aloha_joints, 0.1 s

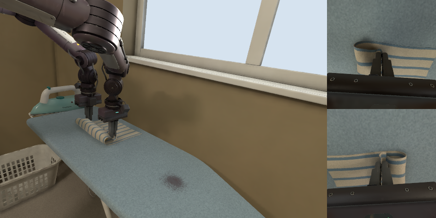R joints 75 23 -103 70 -67 -7 47, 525 -130 913, 0 0 -100, -100 0 0, 2. L joints 86 10 -125 69 -55 8 64, 524 72 913, 0 0 -100, 100 1 0, 2. Torso joints 891. Base. Camera 125 -717 1289, 73 60 -33, 66 -74 12
[1.501, 0.167, -2.184, 1.211, -0.952, 0.140, 1.119, 0.02, 1.301, 0.403, -1.800, 1.224, -1.169, -0.125, 0.821, 0.02, 0.891, 0.000, 0.000, 0.000]

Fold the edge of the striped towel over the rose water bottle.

[1.486, 0.156, -2.191, 1.182, -0.946, 0.147, 1.108, 0.16, 1.292, 0.391, -1.805, 1.195, -1.160, -0.119, 0.805, 0.16, 0.891, 0.000, 0.000, 0.000]
